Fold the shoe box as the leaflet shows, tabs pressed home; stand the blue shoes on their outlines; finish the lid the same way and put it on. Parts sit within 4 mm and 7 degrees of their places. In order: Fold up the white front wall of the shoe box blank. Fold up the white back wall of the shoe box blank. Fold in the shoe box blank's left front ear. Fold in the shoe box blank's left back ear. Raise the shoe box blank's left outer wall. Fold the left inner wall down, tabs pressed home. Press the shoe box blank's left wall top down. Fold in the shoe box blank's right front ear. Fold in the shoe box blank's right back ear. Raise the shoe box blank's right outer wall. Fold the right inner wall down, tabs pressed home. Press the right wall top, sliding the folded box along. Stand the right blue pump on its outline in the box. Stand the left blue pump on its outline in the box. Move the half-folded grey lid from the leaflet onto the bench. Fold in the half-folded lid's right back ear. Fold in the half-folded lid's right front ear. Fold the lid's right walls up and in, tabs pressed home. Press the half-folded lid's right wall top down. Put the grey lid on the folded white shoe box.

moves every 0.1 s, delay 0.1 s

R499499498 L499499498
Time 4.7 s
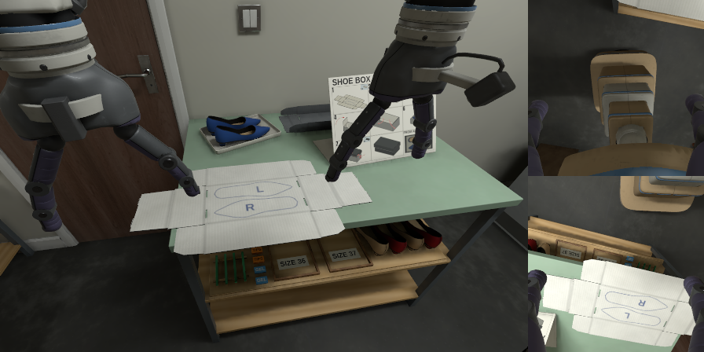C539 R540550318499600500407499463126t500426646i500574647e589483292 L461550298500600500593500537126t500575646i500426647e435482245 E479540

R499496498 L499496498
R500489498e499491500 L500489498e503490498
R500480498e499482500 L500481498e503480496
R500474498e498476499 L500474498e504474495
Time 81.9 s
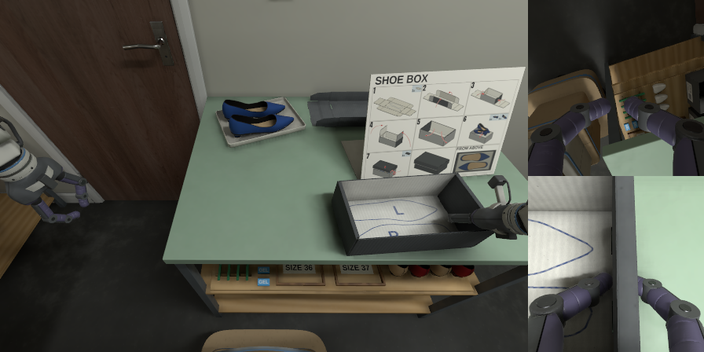C550 R623632329503586550600495502009t500489645i500514646e642542251 L394617322506600507522492597014t500517645i500485646e370529271 E500550

R501458502483501503500t500491500 L467505482499481501500
R501462502482501502500t500494501i500503501 L468505481500481501500
R497463501483501502500t500493501i500506500e485477535 L469506480501481501500
R484466499487500501500t500494501i500506500 L469506480501481502500
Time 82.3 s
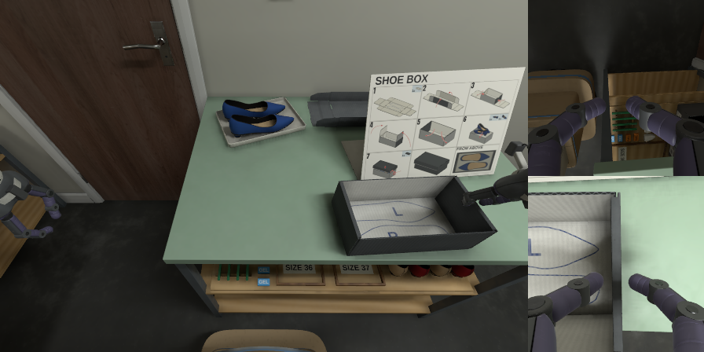C550 R624616330500595530600500501024t500480645i500520647e640536258 L381619314504600507494493600018t500518646i500483646e365532262 E500550

R470471498493500500500t500495500 L469505480501481502500
R460481496i500503500e488483519 L470505480501481502500
R454488496e486483520 L470505480501481503500
R452492496499500500500e483483523 L470505480500481503500
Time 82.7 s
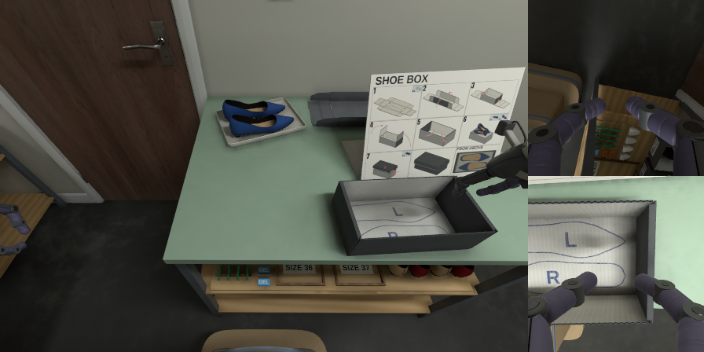C549 R611606329499598521600500501035t500474646i500526646e636528267 L368622306499600509467491594018t500518646i500483646e361535251 E500550

R451493495e481484524 L470505479500480503500
R452492496499500500500 L472504479501481503500
R455493495e477486524 L472503476501481503500
R472495496499500501500e484490515 L474501475501481503500
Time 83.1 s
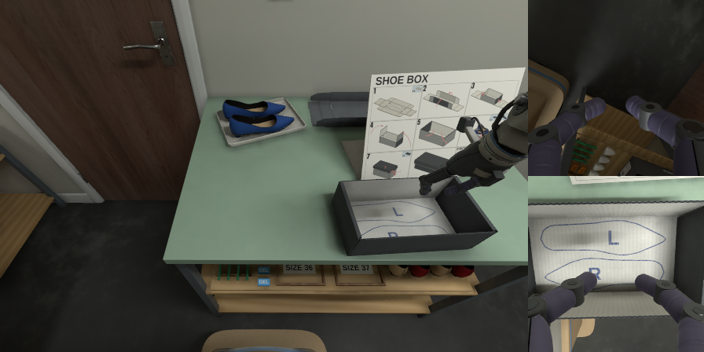C550 R590603327500598520600499501036t500474646i500526646e628521276 L355625297493599509442489581018t500518646i500483646e359538242 E500550

L476499473500481502500
R500499499 L478497473499481501500
L479497473498481500500
L479496472497481499500
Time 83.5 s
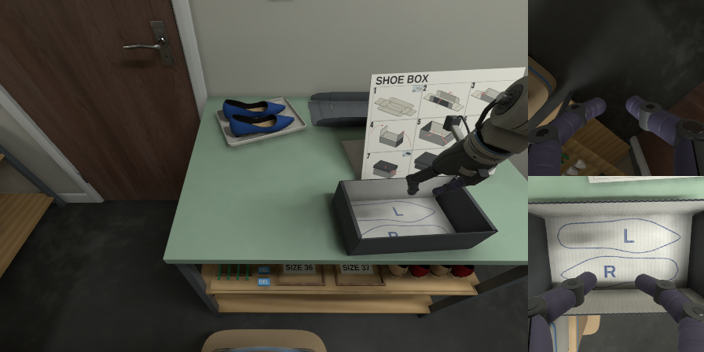C549 R585602327500598520600500501036t500474646i500526646e624518280 L345625287489599506422488561018t500518646i500483646e359540233 E500550

L480494470497481498500
L483491470497481497500
Re499500501 L485489469496481497500e500491493
Re499500501 L487488469496481498500e500482495
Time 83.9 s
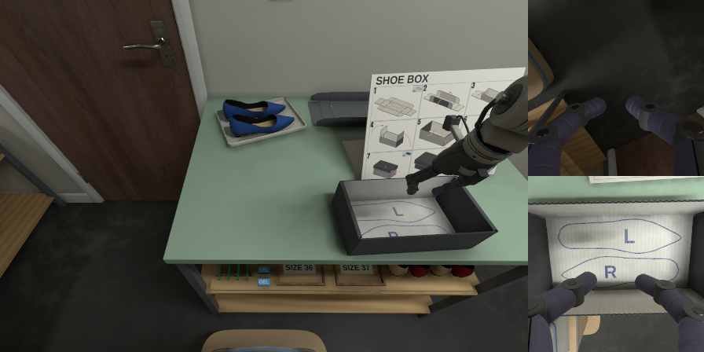C549 R585602327499598520600500501036t500474646i500526646e624518280 L337622274493600499408493538018t500518646i500483646e359541228 E500550

Re499500501 L488486469496481498500e500480494
L487485468496481499500e502481494
L488484468496481499500e502482493
L488484468497481498500e502484494
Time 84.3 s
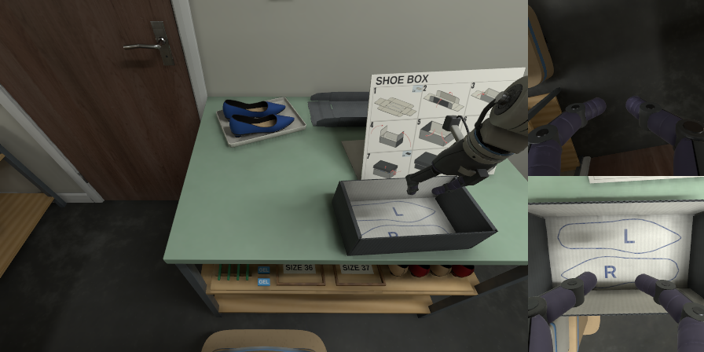C549 R585602327499598520600500501036t500474646i500526646e624518280 L331617261496600492401497511018t500518646i500483646e359534224 E500550

L488485468497482498500e502486496
L488485467496481499500e502486498
L489486469496482499500e502487500
L493490480498488499500e501492502
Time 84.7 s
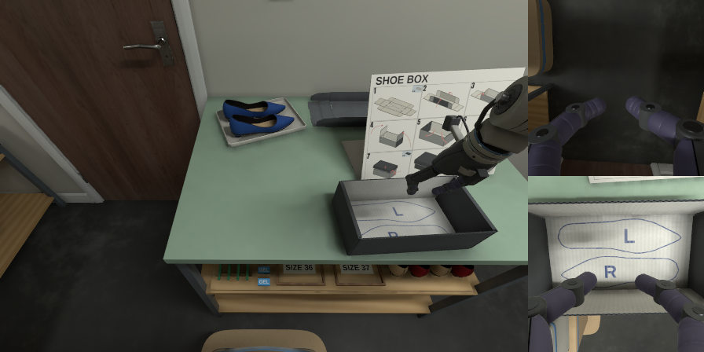C549 R585602327499598520600500501036t500474646i500526646e624518280 L326611248502599487401500483018t500518646i500483646e360527222 E500550

L498496492
hold
hold
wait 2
R502499498 L502498499
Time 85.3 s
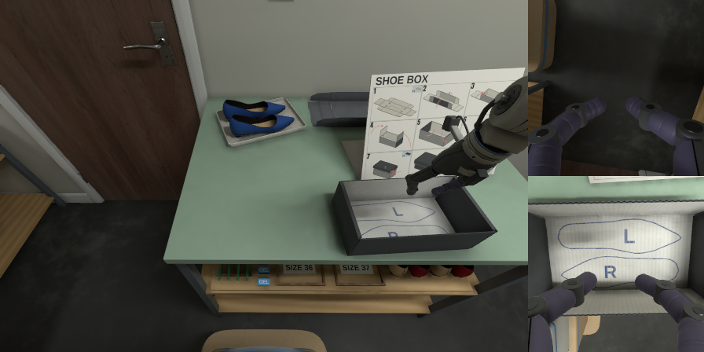C549 R585602327499598520600500501036t500474646i500526646e624518280 L325610245504599486403500477018t500518646i500483646e361525222 E500550

R503499498 L503498499
R503499498
hold
hold
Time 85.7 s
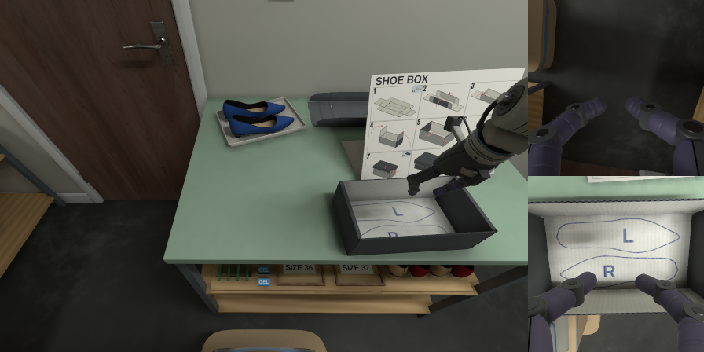C549 R586602327499598520600500501036t500474646i500526646e625519279 L325610245503599486403500477018t500518646i500483646e361525221 E500550

hold
B499500496
B496500487
B493499476
B490499464
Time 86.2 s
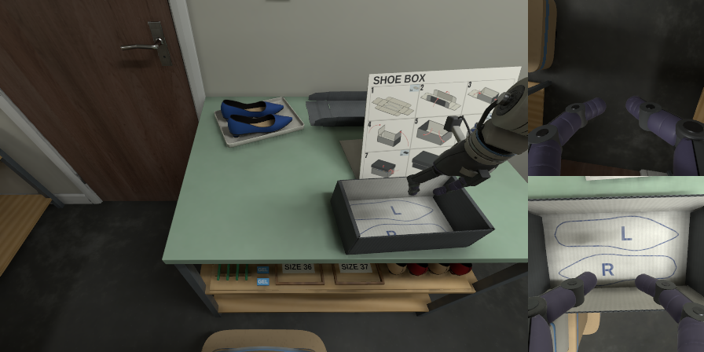C550 R586602326500598519600500501036t500474646i500526646e625519279 L325610244504599486403500477018t500518646i500483646e361525221 E500550

B487499454
B484500444
B482499435
B480499428
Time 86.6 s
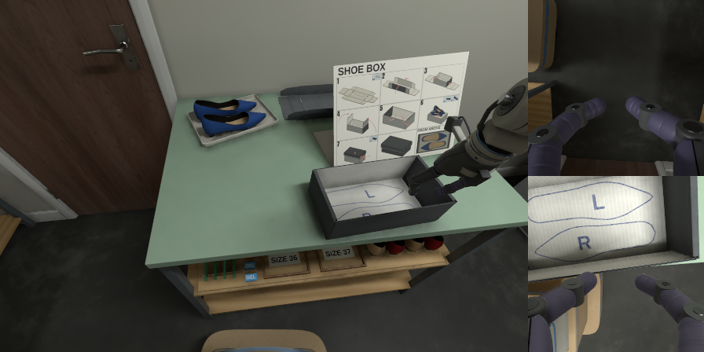C549 R586602326499598520600500501036t500474646i500526646e625519279 L325610244504599486403500477018t500518646i500483646e361525221 E500550

B479499423
B478500421
B477500418
B477499420
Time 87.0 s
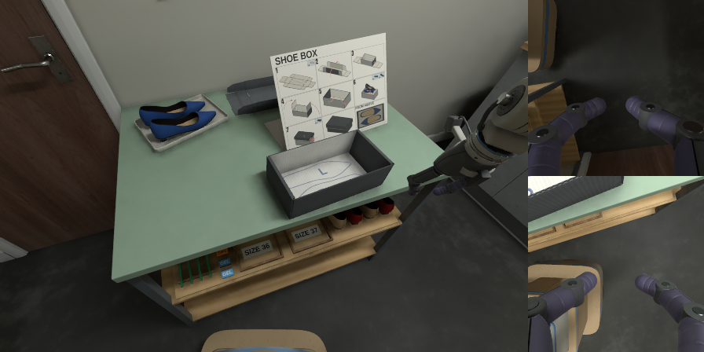C549 R586602326499598520600500501036t500474646i500526646e625519279 L325610244504599486403500477018t500518646i500483646e360525221 E500550

R501499499 B478499422
B479499425
B481500432
B483500438
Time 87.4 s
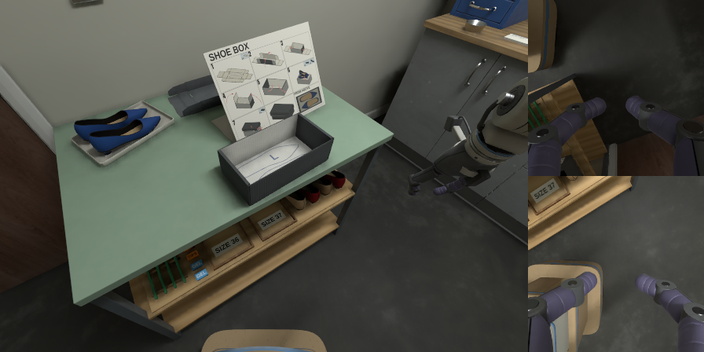C549 R586602327499598520600501501036t500474646i500526646e625519280 L325610245504599486403500477018t500518646i500483646e360525222 E500550

B485499448
B488499458
B491499470
B495500480
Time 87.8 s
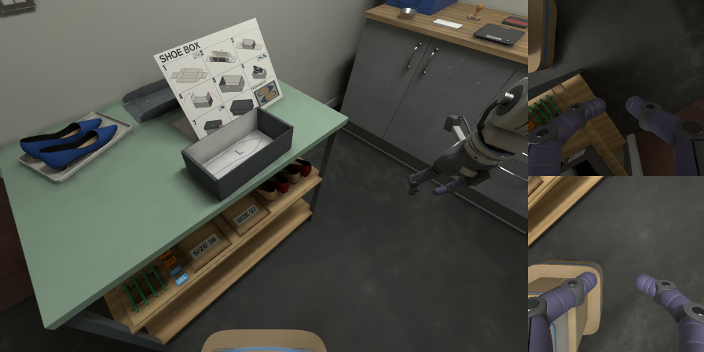C549 R586602327499598520600500501036t500474646i500526646e625519280 L325610245504599486403500477018t500518646i500483646e360525222 E500550

B498500491
B500502492
B501505484
B502509472
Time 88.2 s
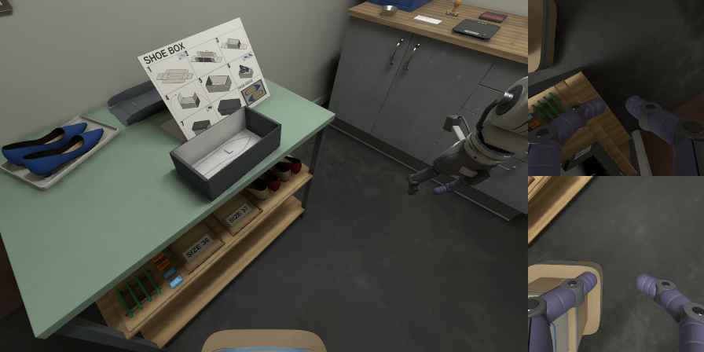C549 R586602327499598520600500501036t500474646i500526646e625519280 L325610245503599486403500477018t500518646i500483646e360525222 E500550

B502513460
B502516449
B503518440
B504520432
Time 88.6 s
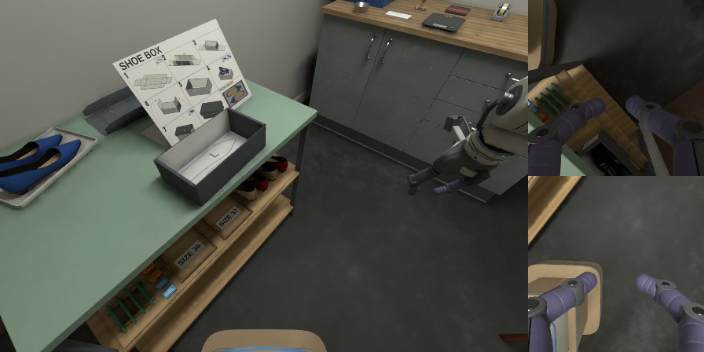C549 R586602327499598520600500501036t500474646i500526646e625519279 L325610245503599486403500477018t500518646i500483646e360525221 E500550

B505522426
B505524422
B505524421
B505525418
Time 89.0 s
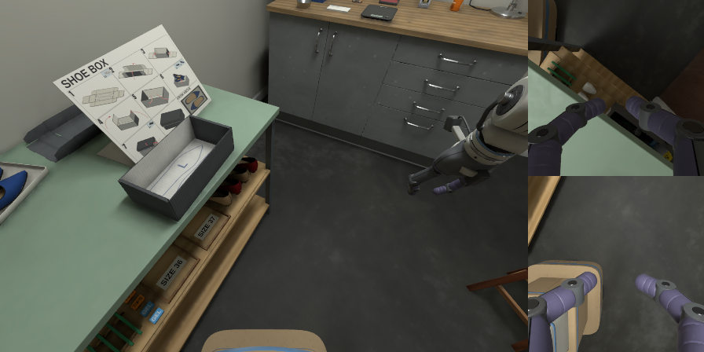C549 R586602327499598520600500501036t500474646i500526646e625519279 L325610245504599486403500477018t500518646i500483646e361525222 E500550

B505524419
B504523423
B504522427
B504520434
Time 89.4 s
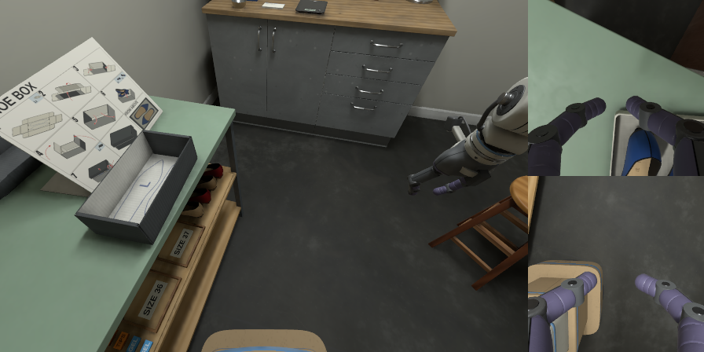C549 R586602327499598520600500501036t500474646i500526646e625519279 L325610245504599486403500477018t500518646i500483646e361525222 E500550

B503517442
B502514453
B502512462
B502509473
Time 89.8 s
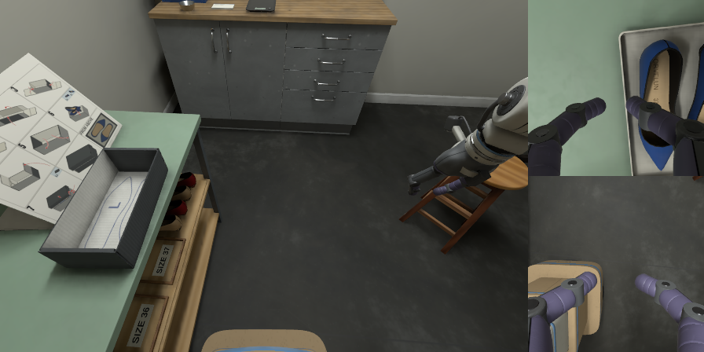C549 R586602327499598520600500501036t500474646i500526646e625519279 L325610245504599486403500477018t500518646i500483646e361525221 E500550

B501504485
hold
hold
hold
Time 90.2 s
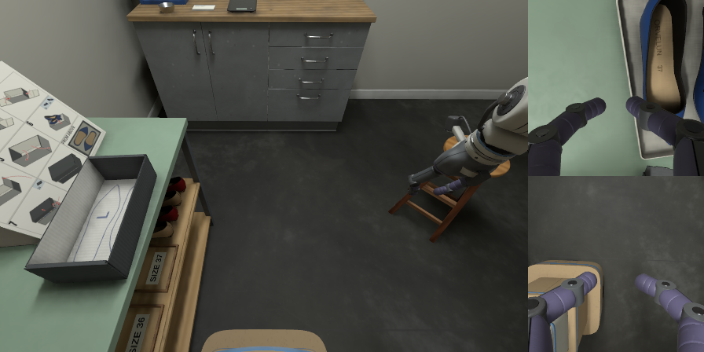C549 R586602327499598520600500501036t500474646i500526646e625519279 L325610244504599486403500477018t500518646i500483646e361525221 E500550

hold
hold
hold
hold
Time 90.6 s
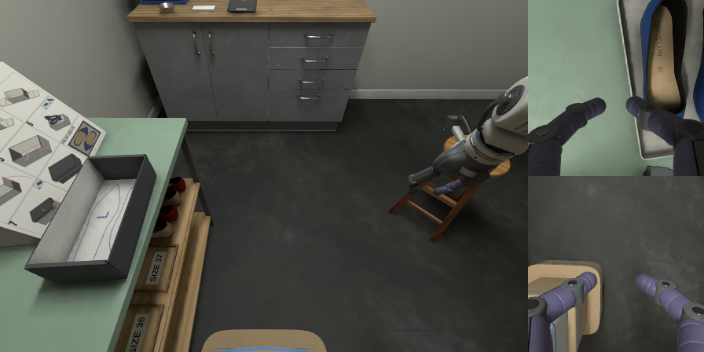C549 R586602327499598520600500501036t500474646i500526646e625519279 L325610245504599486403500477018t500518646i500483646e361525221 E500550

E502500
E517500
E545500
E580500
E610500
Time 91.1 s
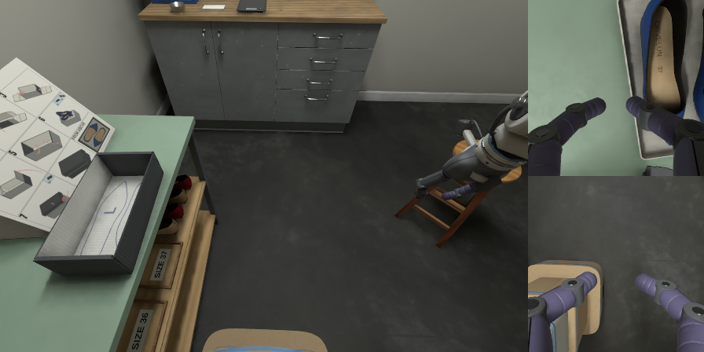C549 R592602321501598520600500495036t500474646i500526646e628519272 L326610255503599486401500483018t500518646i500483646e360525230 E504550

E629500
E632500
E618500
E590500
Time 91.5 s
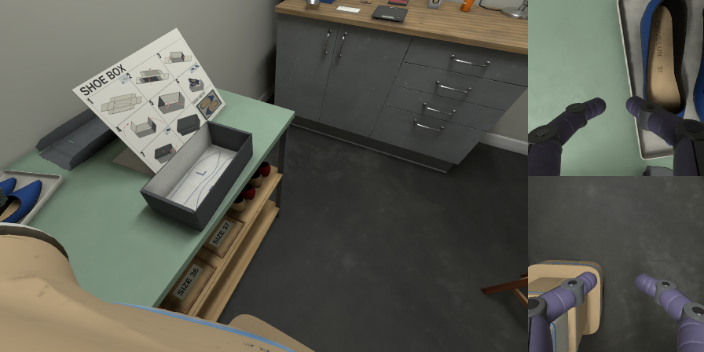C549 R624602269510598517586500449036t500474646i500526646e632519208 L358610334496599486405500531018t500518646i500483646e376525296 E531550

hold
hold
hold
hold
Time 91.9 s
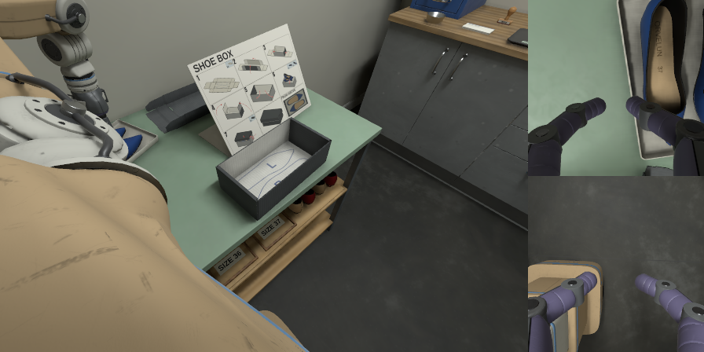C549 R629602230514598513567500425036t500474646i500526646e619519170 L396610373492599488419500558018t500518646i500483646e402525331 E549550

hold
hold
hold
L485503496500496500500e501497500
L469508493500493500500e501496500
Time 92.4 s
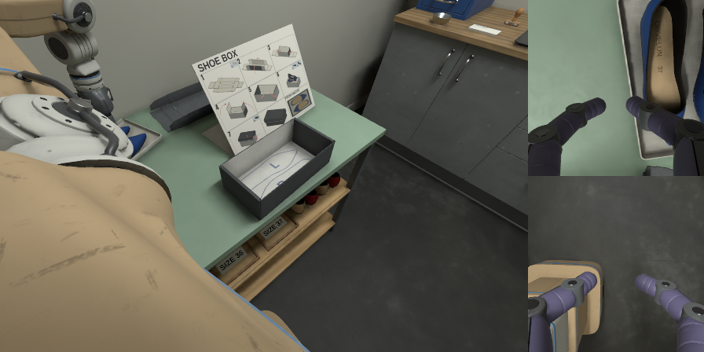C549 R629602229514598513566500425036t500474646i500526646e619519169 L397610374492599488419500559018t500518646i500483646e403525332 E549550

L460510492501491500500e502495501
L464509493501492500500e503498503
L477505495e502500502
Le501500501
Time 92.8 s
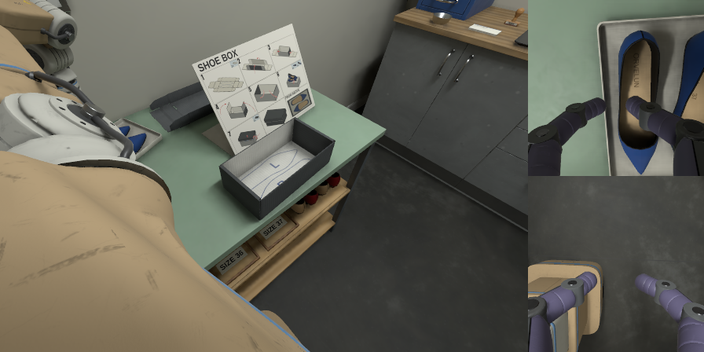C549 R629602229514598513566500425036t500474646i500526646e619519169 L382615371494599487413500549018t500518646i500483646e404523332 E549550

hold
hold
L500514499500499500500
L500529499
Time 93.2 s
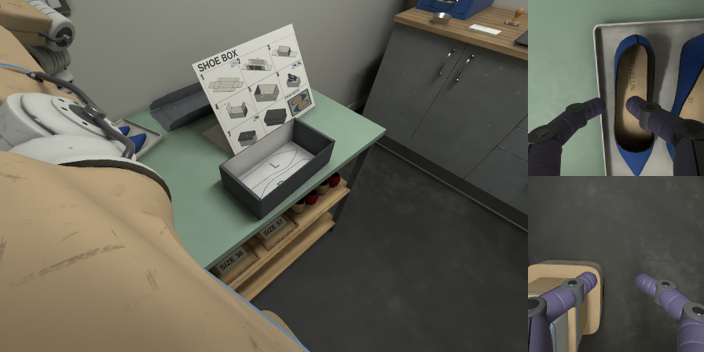C549 R629602229514598513566500425036t500474646i500526646e619519169 L381615371493599488412500548018t500518646i500483646e403523332 E549550

L500531500
L500523499501500501500
L501512499
hold
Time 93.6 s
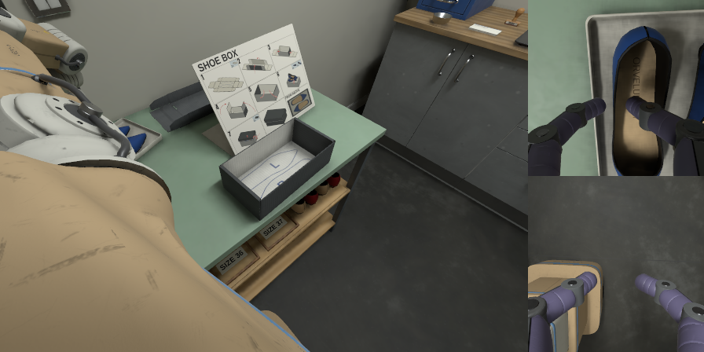C549 R629602229514598513566500425036t500474646i500526646e619519169 L381628371493599488412500548018t500518646i500483646e405530334 E549550

hold
Lt500495500i500504500
hold
Lt500495500i500504500
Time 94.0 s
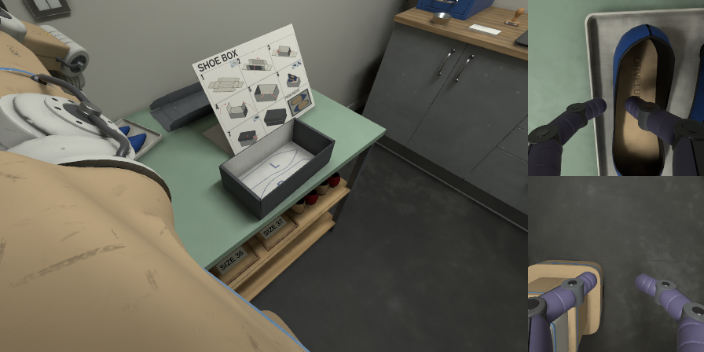C549 R629602229514598513566500425036t500474646i500526646e619519169 L381628371493599488412499548014t500515646i500484646e404530335 E549550

Lt500495500i500504500
Lt500495500i500504500
Lt500495500i500504500
Lt500495500i500504500
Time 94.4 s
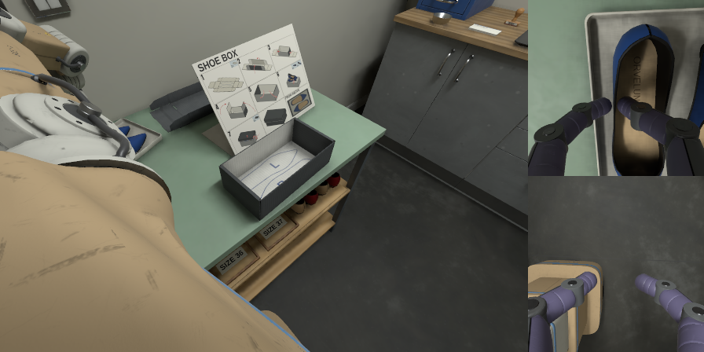C549 R629602229514598513566500425036t500474646i500526646e619519169 L381628371493599488412499548003t500509646i500489646e404530334 E549550

L500499498t500501500i500504500
Lt500496498i500506498
Lt500486493i500520490
Lt500476486i500531480
Lt500475484i500534476
Lt500475485i500534477
hold
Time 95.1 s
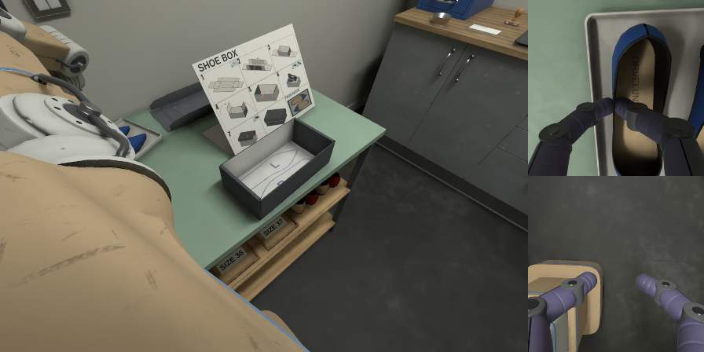C549 R629602229514598513566500425036t500474646i500526646e619519169 L381628371493599488412499548000t500506645i500492646e404530334 E549550

hold
L499481499
L500464498
L503453495500501500500
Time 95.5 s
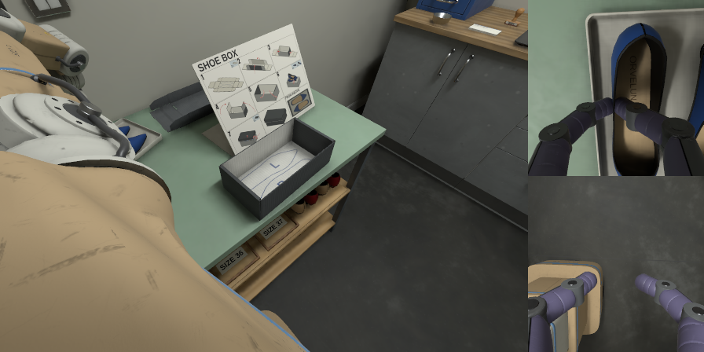C550 R629602229514598513566500425036t500474646i500526646e619519169 L381626371493599488412500548000t500505645i500492646e404529334 E549550

L506451493500504499500
L507461493501510498500
L507476494501516497500
L509486495501519497500
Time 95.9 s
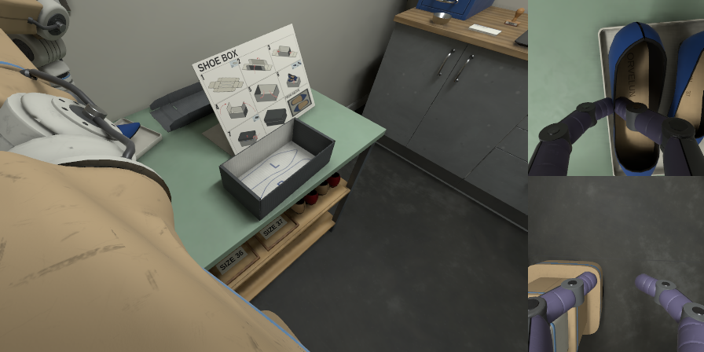C549 R629602229515598513566500425036t500474646i500526646e619519169 L383608370493599489415500553000t500505645i500492646e402517328 E549550

L510489496502519497500
L511491496502519497500
L512493495502519497500
L513494495502519497500
